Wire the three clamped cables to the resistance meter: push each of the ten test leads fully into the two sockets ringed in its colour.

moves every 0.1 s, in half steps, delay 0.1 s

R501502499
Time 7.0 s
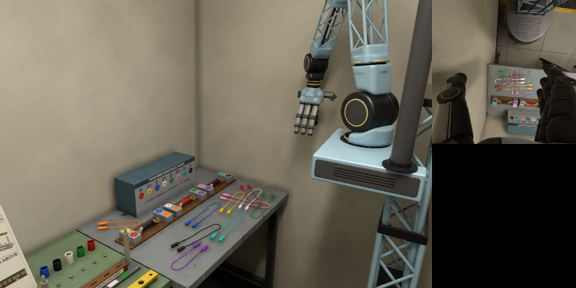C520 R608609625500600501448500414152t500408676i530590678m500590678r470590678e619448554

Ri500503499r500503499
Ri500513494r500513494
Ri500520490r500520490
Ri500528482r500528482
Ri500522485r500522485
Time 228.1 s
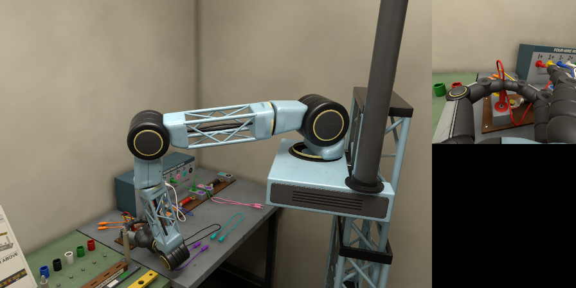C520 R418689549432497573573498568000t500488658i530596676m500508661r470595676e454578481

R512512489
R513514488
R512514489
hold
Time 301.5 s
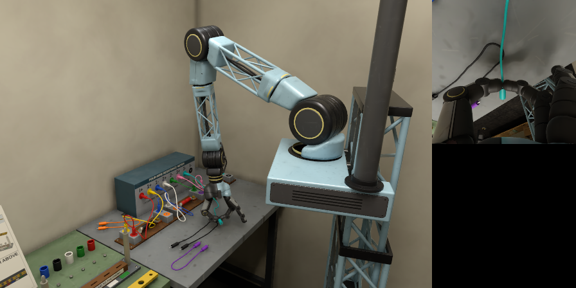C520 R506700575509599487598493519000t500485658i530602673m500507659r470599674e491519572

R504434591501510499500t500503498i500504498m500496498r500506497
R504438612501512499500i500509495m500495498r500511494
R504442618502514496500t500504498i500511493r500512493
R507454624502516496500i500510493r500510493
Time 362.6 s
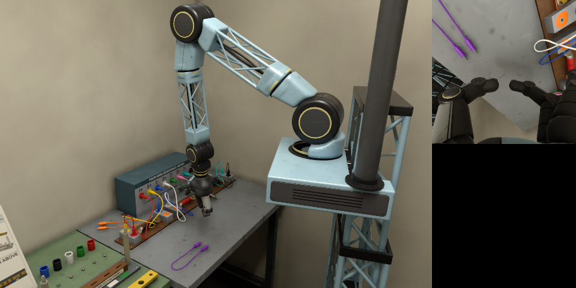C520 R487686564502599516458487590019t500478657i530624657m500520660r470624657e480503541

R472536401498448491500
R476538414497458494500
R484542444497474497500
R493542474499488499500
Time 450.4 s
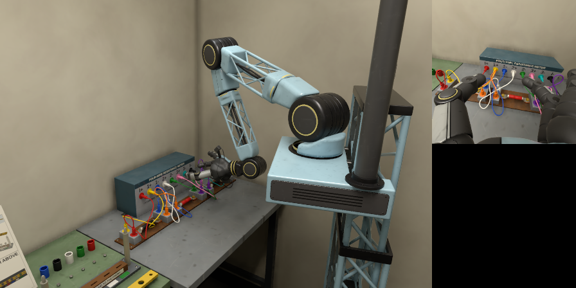C520 R480652595415524546547495588078t500448676i530624657m500550678r470624657e506529592

Rt500500499
hold
hold
hold
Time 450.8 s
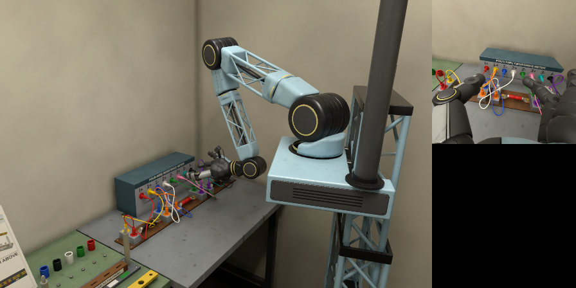C520 R480652595415524546547495588079t500448676i530624657m500550678r470624657e506529592

hold
hold
hold
hold
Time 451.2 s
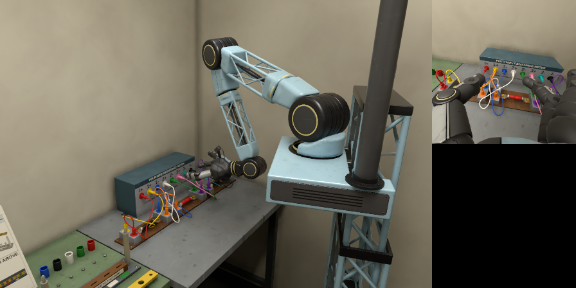C520 R480652595415524546547495588079t500448675i530624657m500550678r470624657e506529592

hold
hold
hold
hold
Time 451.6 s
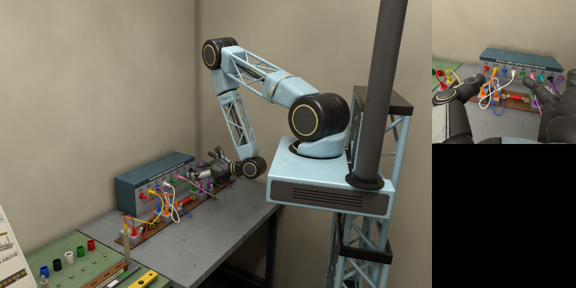C520 R480652595415524546547495588079t500448675i530624657m500550678r470624657e506529592

done
